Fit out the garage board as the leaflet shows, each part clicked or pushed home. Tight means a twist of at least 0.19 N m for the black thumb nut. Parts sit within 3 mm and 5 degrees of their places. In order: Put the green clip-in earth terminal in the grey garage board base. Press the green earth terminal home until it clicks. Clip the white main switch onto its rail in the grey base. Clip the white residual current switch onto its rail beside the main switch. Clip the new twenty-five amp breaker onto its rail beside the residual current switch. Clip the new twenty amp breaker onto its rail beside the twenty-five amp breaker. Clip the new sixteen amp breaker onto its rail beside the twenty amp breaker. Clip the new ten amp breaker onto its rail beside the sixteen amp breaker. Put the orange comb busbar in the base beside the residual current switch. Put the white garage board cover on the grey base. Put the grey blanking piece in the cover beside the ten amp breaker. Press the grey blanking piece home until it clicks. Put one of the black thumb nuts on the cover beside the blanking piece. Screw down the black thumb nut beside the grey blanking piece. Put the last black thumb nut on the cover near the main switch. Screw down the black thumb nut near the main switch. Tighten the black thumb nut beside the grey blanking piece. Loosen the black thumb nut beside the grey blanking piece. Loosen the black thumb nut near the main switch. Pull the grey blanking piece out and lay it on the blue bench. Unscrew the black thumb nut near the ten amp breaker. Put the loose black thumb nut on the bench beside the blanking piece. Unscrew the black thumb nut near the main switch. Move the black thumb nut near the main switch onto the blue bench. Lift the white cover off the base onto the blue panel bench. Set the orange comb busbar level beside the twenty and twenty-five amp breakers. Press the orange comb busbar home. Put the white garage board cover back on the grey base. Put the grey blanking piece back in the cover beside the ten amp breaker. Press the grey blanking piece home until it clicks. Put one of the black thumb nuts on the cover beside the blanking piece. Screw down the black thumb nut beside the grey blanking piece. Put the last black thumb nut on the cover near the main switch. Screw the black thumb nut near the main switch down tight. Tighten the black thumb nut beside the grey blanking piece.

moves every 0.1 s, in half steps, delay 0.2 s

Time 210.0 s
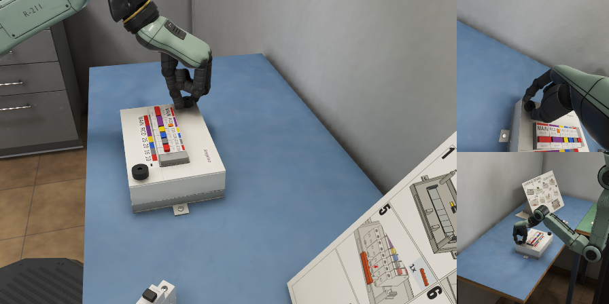C538 R482591410500600500600500492000t504542648i535567650m508554583r487551574e372562393

Rt510506499i495493497
Rt511506498i494493496
Rt512506498i493493496
Rt512508497i493492496
Rt512509497i494492496
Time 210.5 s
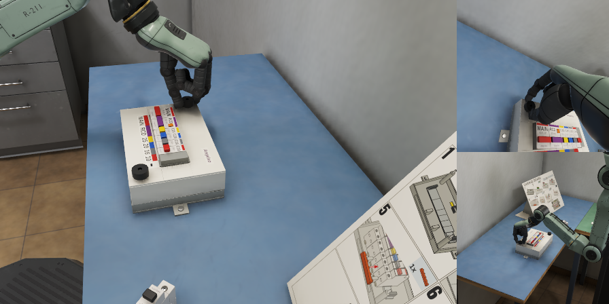C538 R482591410500600500600500492006t510538649i530571650m508554583r487551574e372562393

Rt511510497i495490497
Rt509511497i497490497
Rt504499500i498501500
Rt502496500i500504500
Rt500496500i500504500
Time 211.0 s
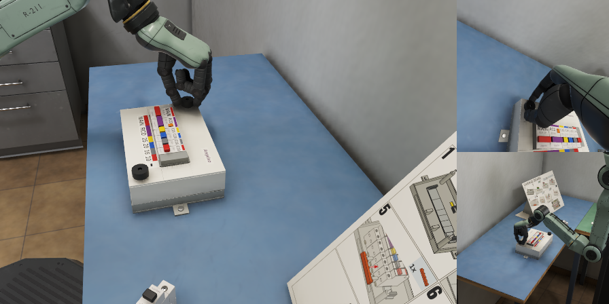C538 R482591410500600500600500492011t519534649i521575650m508554583r487551574e372562393

Rt496498500i505502500
Rt489502500i511499500
Rt485507500i515494500
Rt486509500i512492500
Rt494509499i505492499
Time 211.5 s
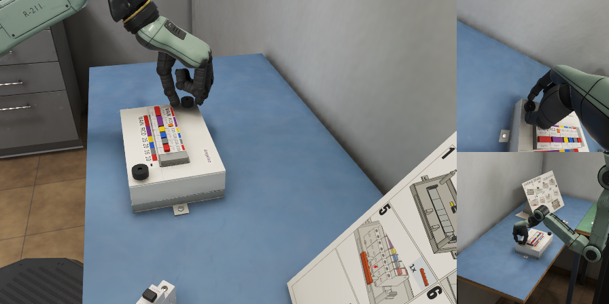C538 R482591410500600500600500492013t509533649i533576650m508554583r487551574e372562393

Rt503510499i497490498
Rt509511499i493489497
Rt510506500
Rt510506500i496493498
Rt510506499i495493497
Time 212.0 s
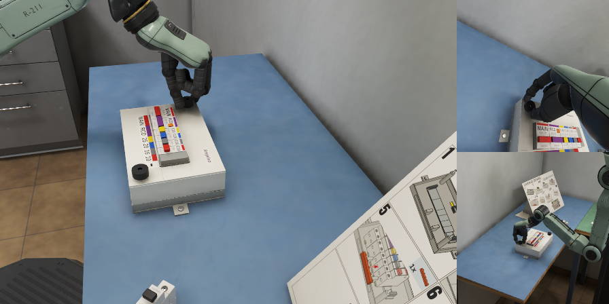C538 R482591410500600500600500492000t505542649i535567650m508554583r487551574e372562393

Rt511506499
Rt512506498i494493496
Rt512507497i493493496
Rt513508497i493492496
Rt512510497i494491497
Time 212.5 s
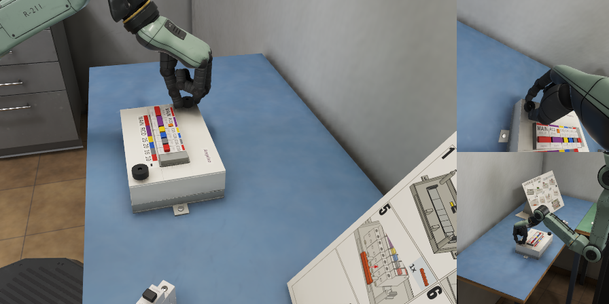C538 R482591410500600500600500492006t510537649i529572650m508554583r487551574e372562393

Rt510511497i496490497
Rt505500500i497501500
Rt502497500i499503500
Rt501496500i500504500
Rt499497500i503503500
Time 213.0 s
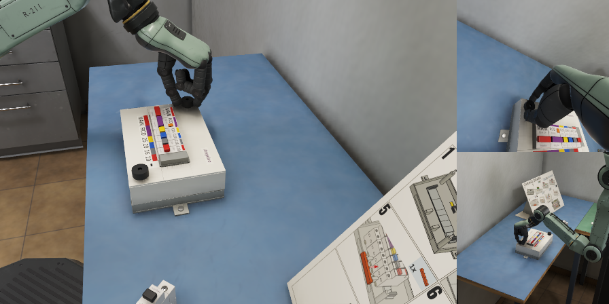C538 R482591410500600500600500492013t518533649i521576650m508554583r487551574e372562393

Rt492500500i509500500
Rt486505500i514496500
Rt485508500i514492500
Rt491509499i508492499
Rt500509499i500491498
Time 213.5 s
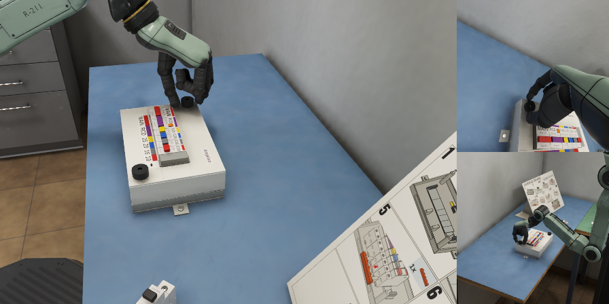C538 R482591410500600500600500492010t505535649i536574651m508554583r487551574e372562393

Rt507511499i494489497
Rt509511499i493489497
Rt510506500i495493498
Ri495493498
Rt511505499i495494497
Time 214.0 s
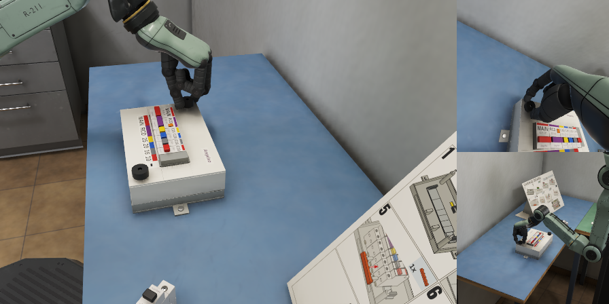C538 R482591410500600500600500492000t505542649i535567650m508554583r487551574e372562393

Rt511506498i494493497
Rt512507498i494493497
Rt512508497i493492496
Rt512510497i494492496
Rt511511497i495490497
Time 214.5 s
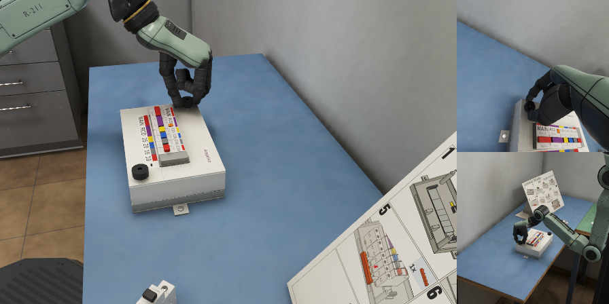C538 R482591410500600500600500492008t512536649i528572650m508554583r487551574e372562393

Rt510512497i498490497
Rt503499500i498502500
Rt501496500i500504500
Rt499496500i501504500
Rt494498500i506502500
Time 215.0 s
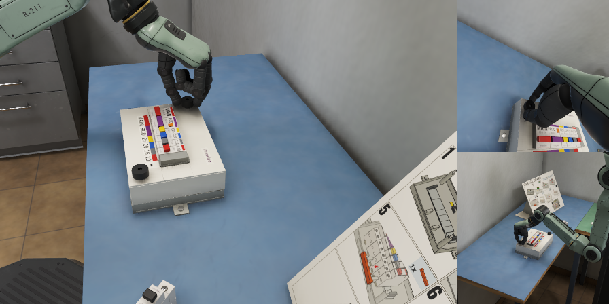C538 R482591410500600500600500492013t519533649i521576650m508554583r487551574e372562393

Rt488502500i512498500
R500500500t485507500i515493500
Rt489509499i511491499
Rt496509499i503491499
Rt504510499i496490498
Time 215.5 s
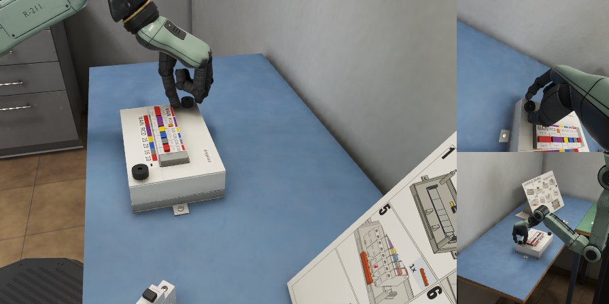C538 R482591410500600500600500492007t503537649i537572650m508554583r487551574e372562393

Rt509511499i494489497
Rt510507500i495492498
Rt510506500i495493498
Rt510506499i494493497
Rt511506498i494493496
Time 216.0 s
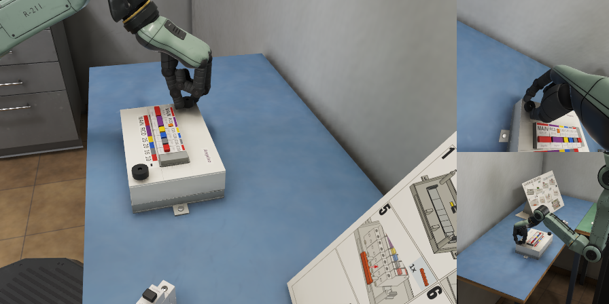C538 R482591410500600500600500492001t506541649i535568650m508554583r487551574e372562393

Rt512507498i494493496
Rt513508497i494493496
Rt513509498i493492497
Rt512510497i494491497
Rt509511497
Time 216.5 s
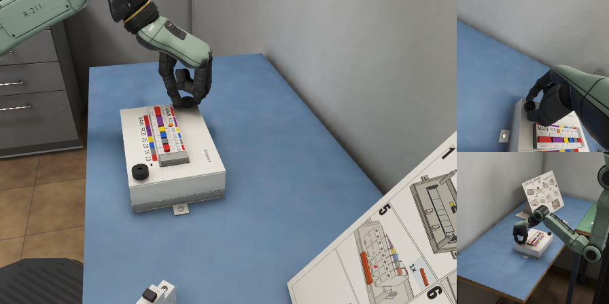C538 R482591410500600500600500492009t514536649i526573650m508554583r487551574e372562393

Rt503499500i497500500
Rt501496500i499503500
Rt501496500i500504500
Rt497497499i504503499
Rt490501500i509500500
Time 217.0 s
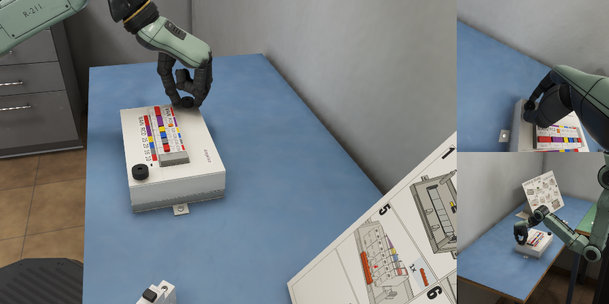C538 R482591410500600500600500492015t519532649i521577650m508554583r487551574e372562393

Rt485506500i514495500
Rt485509500i513492500
Rt493509499i507492499
Rt502510499i499491498
Rt509511499i494489497
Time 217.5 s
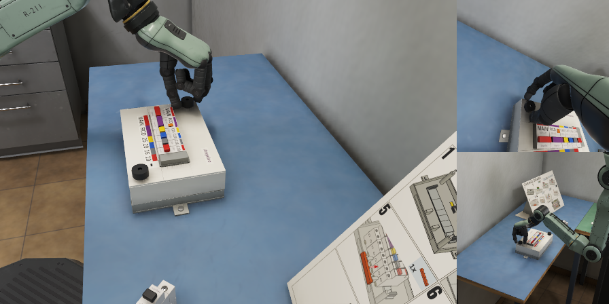C538 R482591410500600500600500492005t502539649i538571650m508554583r487551574e372562393

Rt509510499i493489497
Rt510506500i495493498
Rt510506500i495493498
Rt512506499i495493497
Rt512506498i494493496
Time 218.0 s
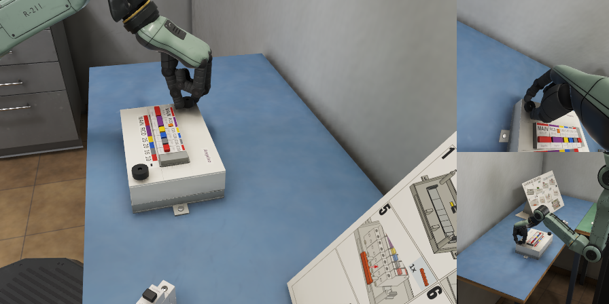C538 R482591410500600500600500492001t505541649i534568650m508554583r487551574e372562393

R500502500t513507497i493493496
Rt512508497i493492496
Rt512510497i495491497
Ri496490497
Rt509512497
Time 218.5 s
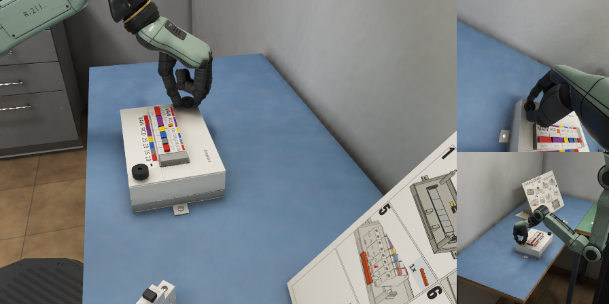C538 R482591410500600500600500492009t514535648i525573650m508554583r487551574e372562393

Rt504498500i498503500
Rt502495500i499505500
Rt500496500i501505500
Rt493499500i507501500
Rt487504500i513497500
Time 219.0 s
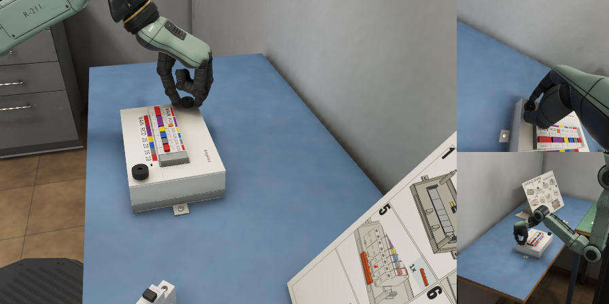C538 R482591410500600500600500492016t519531649i521578650m508554583r487551574e372562393

Rt485508500i515492500
Rt490509500i510492500
Rt499509500i502491499
Rt506511499i495490497
Rt509511499i493489497
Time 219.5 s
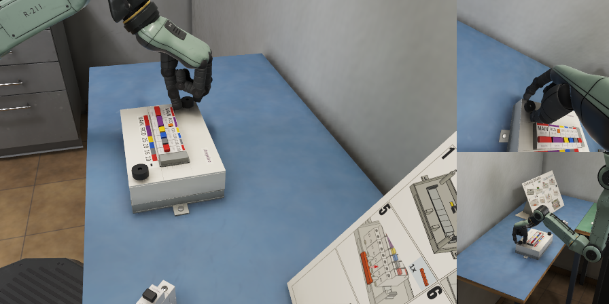C538 R482591410500600500600500492002t503540649i538569650m508554583r487551574e372562393

Rt510507500i495492498
Rt510506499i495493497
Rt511506499i495493497
Rt511506498i494494497
Rt513506498i494494497
Rt514507498i493493497
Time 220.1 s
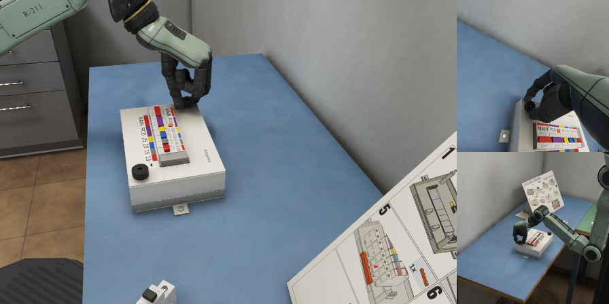C538 R482591410500600500600500492002t506540649i533568650m508554583r487551574e372562393

Rt514508498i493492497
Rt514509498
Ri497491496
Rt509510498i499492497
Rt507503499i499498499
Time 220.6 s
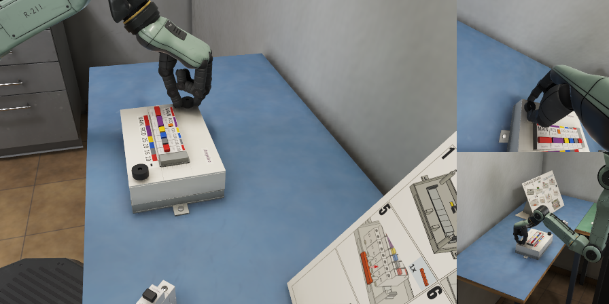C538 R483591410500600500600500493009t513535649i523573650m508554583r487551574e372562393

Rt506496500i498505500
Rt506495500i499505500
hold
hold
hold
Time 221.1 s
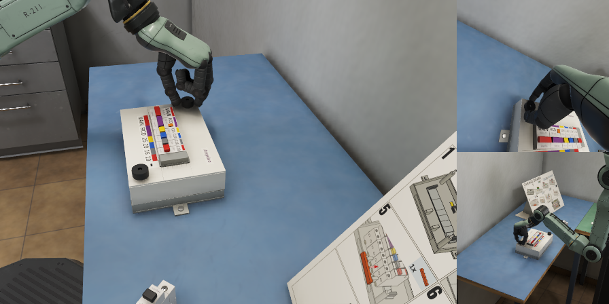C538 R482591410500600500600500492016t519531649i521578650m508554583r487551574e372562393

hold
Rt500501500i499501500m500499502r500500501
Ri499502500m500500503r500498505
Ri499502500m500498505
Rm500499505r500498504
R500494500
R500486500
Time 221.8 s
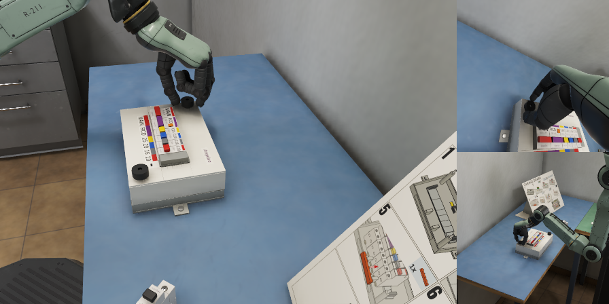C538 R482591410500600500600500492016t520531648i521581650m508553587r487549579e372562393

R500474500
R500470500
R500474500
R500484500
R500492500
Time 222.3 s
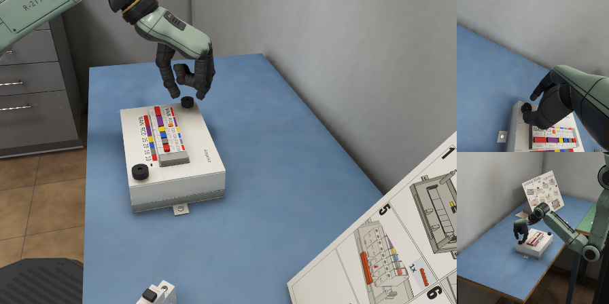C538 R482586410500600500600500492016t520531648i520581650m508553590r487548580e374562394

hold
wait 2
Rt500495501i500507501m499500506
Rt500484503i501516503m498506527
Rt500470502i504530502m498531550
Rt500466499i506532499m500557549
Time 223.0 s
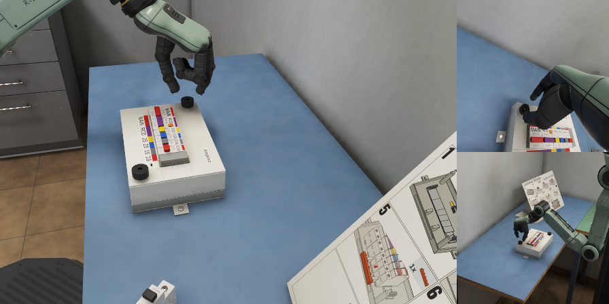C538 R482584410500600500600500492021t519529649i520585651m508552594r487548580e374562394

Rt501476497i508524496m502564529
Rt500484497i506513497m501543509
Ri504508498m501520501
hold
hold
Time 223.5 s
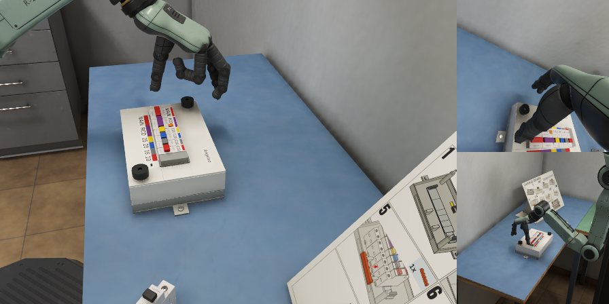C538 R482584410500600500600500492113t520489648i530621650m508623650r487548580e374562394

R500496500500484500500t500506501i500497500m500498499
R500494500500468500500t500510501i500493500m500494499
R499496498500452500500t500512501i500491501m500492500
R499500498500442500500t500511500i500490500m500490500
R500506500500442500500t500510500i500490500m500490500
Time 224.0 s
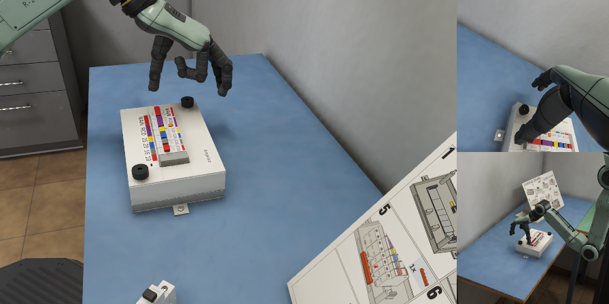C538 R482584410500600500600500509106t520495649i531619650m508621649r487548580e375562393

R500508500500452500500t500510500i500489500m500489500
R500506500501472502500t500510500i500490500m500489500
Rt500511500i500490500m500489500
Rt500510500i500490500m500490500
Rt500509500i500489500m500490500
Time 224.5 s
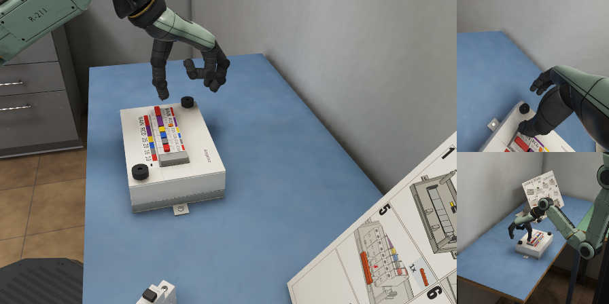C538 R482585410500600500588500548073t520512649i531602650m508604650r487548580e379562393

R500502500t500509500i500489500m500489500
R500502500t500509500i500489500m500489500
Rt500508500i500495500m500490500
Rt500502500i500495500m500495500
Ri500499500m501500500
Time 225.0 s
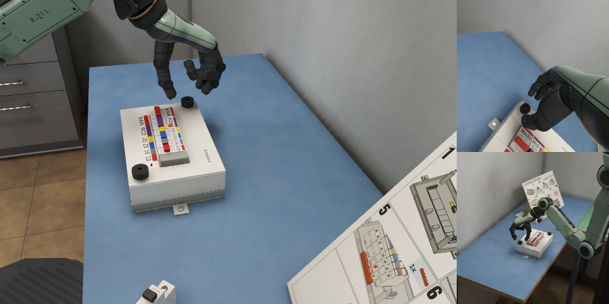C538 R482585410500600500588500548041t520526649i531585650m508587650r487548580e379562393

Rt500503499i500497499m500499499r500500499
Rt500501500i500499500m500499500r500500501
Rt500502500m500499500r500500501
Rt500506499i500497500m500498500r500500498
Rt500501500i501500500m500499500r500500499
R500502500i500501500
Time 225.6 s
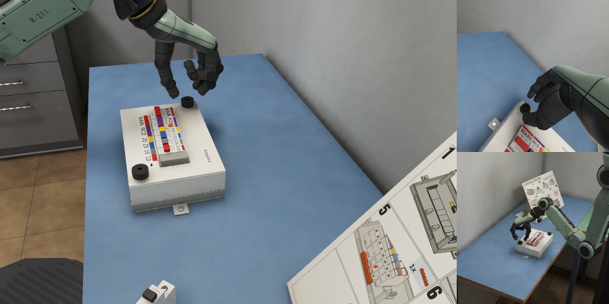C538 R482585410500600500588500548032t520531648i531581650m508583649r487548580e379562393

Rr500500501
hold
R500502500
R500512500
R500522500
R498524501
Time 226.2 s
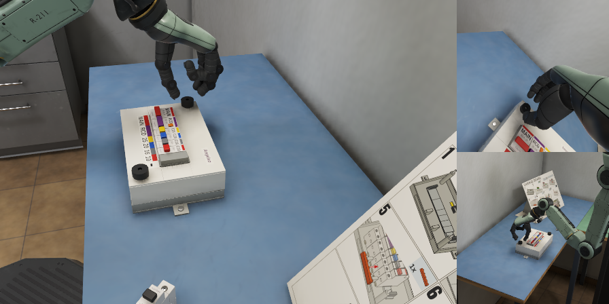C538 R482586410500600500588500548033t520530649i531582650m508582649r487548579e379562393

R498522501
R500514500
R502506499
hold
R500500500
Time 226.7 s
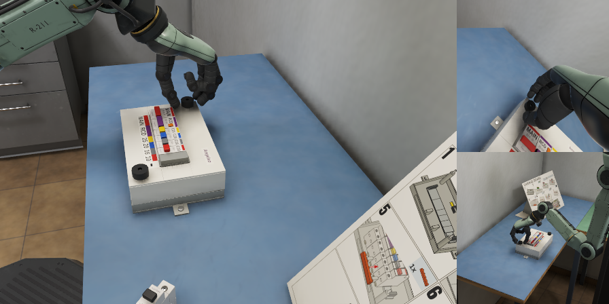C538 R482591410500600500588500548033t520530649i531582650m508582649r487548579e377562393

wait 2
Rt500504500i500497500m500497500
Rt500505500i500495500m500496500
Rt500505500m500496500
Rt500504500i500495500m500496500
Rt500499500i500495500m500496500
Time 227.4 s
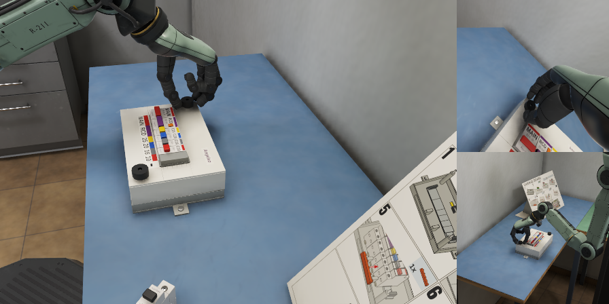C538 R482591410500600500588500548025t520534649i531578650m508579649r487548579e377562393

R500500500i500495500m500496500
Ri500499500m500496500
Rm500496500
Ri500501500m500496500
Rt500502500i500498500m500500499
Rt501513497i499493498m500495498r500500498
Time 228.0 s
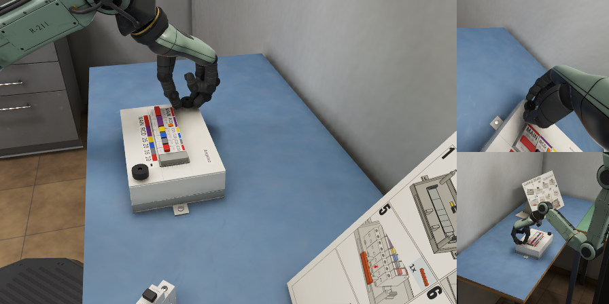C538 R482591410500600500588500548021t520533649i531575650m508572650r487548579e377562393

Rt502519495i499490497m499492497r500500496
Rt502519494i498490496m499491496
Rt502522493i498488496m499490496r500500496
Rt503525491i498487495m500489494r500500497
Rt503526491i498486495m500489495r500500497
R500498500500508500500t503527491i497485495m500488495r500501497
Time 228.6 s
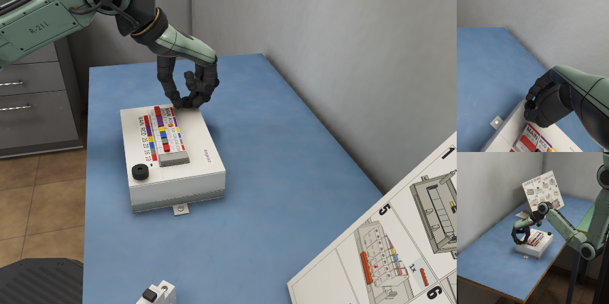C538 R482592410500600500588500548016t519537648i531573650m507571649r487548574e377562393

R500498500500526500500r500501497
R500500500499538498500
R500500500499540498500t505528490r500501497
R500500500500540500500
R500500500500540500500t507528490m499486493r500501498
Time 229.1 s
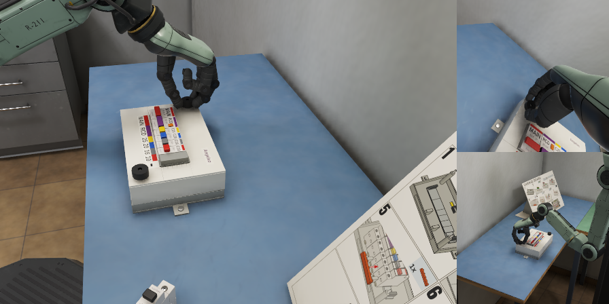C538 R482592410500600500596500529016t517537648i531572650m508571650r487549570e373562393

R500500497500540500500t509532488i497486495m498484492r500502499
R500500497500540500500t511535486i497485494m498482491
R499498498500542500500t512537485i497484494m499481491
R502498499498542501500t513536485i497483493
R502498499498532501500
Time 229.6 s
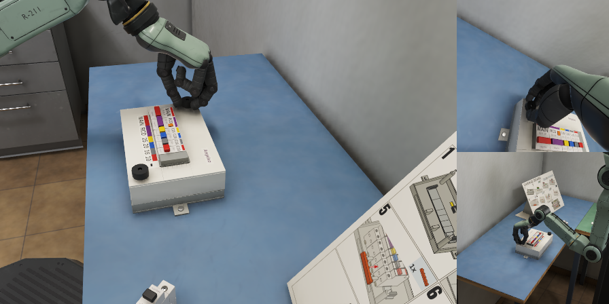C538 R482592410500600500600500491014t514538647i531571649m507571649r487552567e371562393

Rt515536485
R500498500500504500500
hold
Rt517536484m497481490
hold
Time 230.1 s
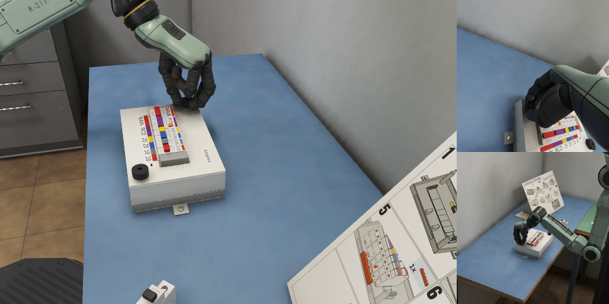C538 R482592410500600500596500474013t513538648i532570649m510571649r487552567e373562394

hold
R500498500500512500500t518536485i496482493
R500498500500524500500
R501498502500528500500
R501498502500528500500
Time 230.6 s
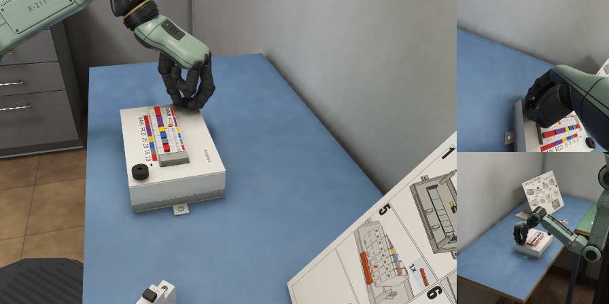C538 R482592410500600500595500468013t514539647i533571650m508570649r487552567e373562394

R503498503500518500500t518536484i494481492
hold
Rt519537484
hold
Rt520537484m499483491
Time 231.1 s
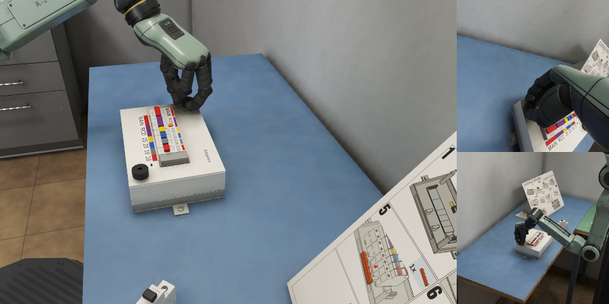C538 R482592410501600500589500455013t515538648i532571650m508570649r487552567e375562395

hold
Rt516529489i496485494m499487493
Rt506510497i498495498m500496498
Rt499500500i500501500m501500500
Rt500499500m501501500
R500498500i500501500
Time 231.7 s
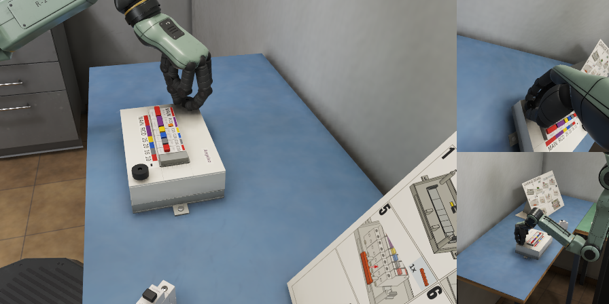C538 R482591410500600500589500455015t514537648i532571650m507571649r487552567e375562395

Rt502500500i500501500m500501500
Rt501498500i500503500m500503500
R501496502t503495500i499508500m500507500r500498503
R501492502t505493500i499509500m500511500r500497507
R500480500t504496500i499506500m500507500r500497508
R498468494t502499501r500499507
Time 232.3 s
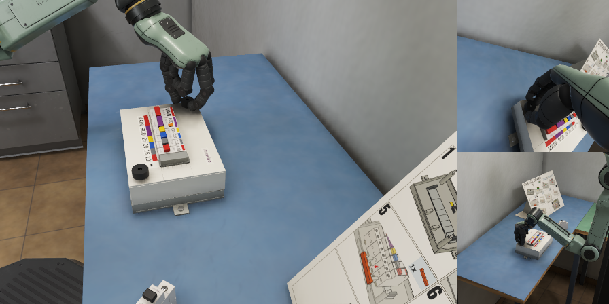C538 R482591410501600500589500454026t516532648i532578650m508577649r487551569e376562395

R492472475500494500500t501501501r500500505
R486482449500488500500
R481490427500482500500m500500501r500500502
R478494414498480501500
R478496411498478501500
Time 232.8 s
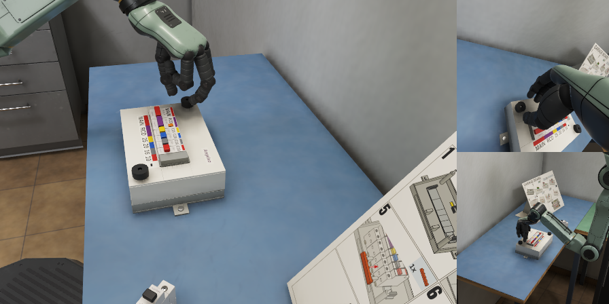C538 R480585403500600500592500460033t519530649i531582650m508582649r487549579e372562393

R478498414500478500500
R477498417500480500500
R479498416499480498500
R479498416497480500500
R479500416498480501500
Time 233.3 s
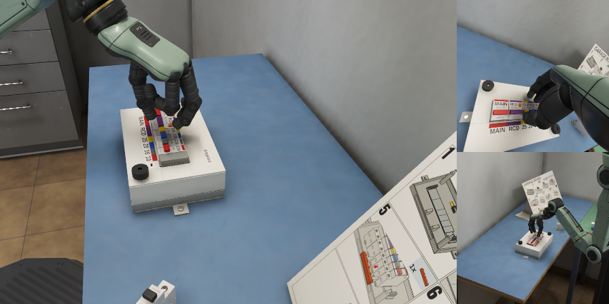C538 R474584379500600501598500480033t519530649i531582650m508583650r487549579e366562393

R479504416498480501500
R479512419498480501500
R486522449498486501500
R496528483
R500528500
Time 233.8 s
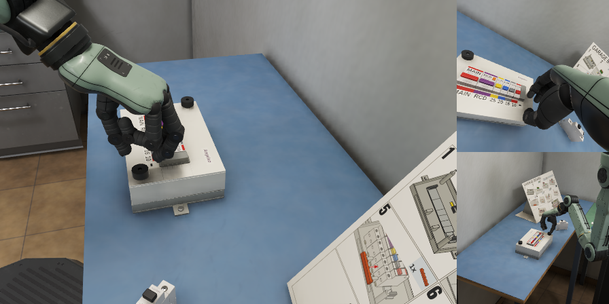C538 R468585356500600500600500499033t519530649i531582650m508583650r487549579e370562392

R500524503
R501514502
R500508500
hold
hold
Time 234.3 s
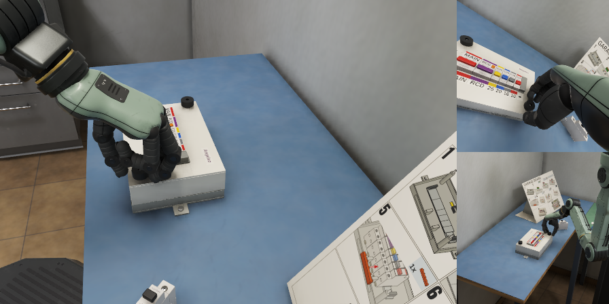C538 R468591356500600500600500500033t519530649i531582650m508583650r487549579e369562393

hold
Rt500504500i500497500m500496500
Rt500506500i500495500m500494500
Rt500506500m500494500
Rt500505500i500495500m500494500
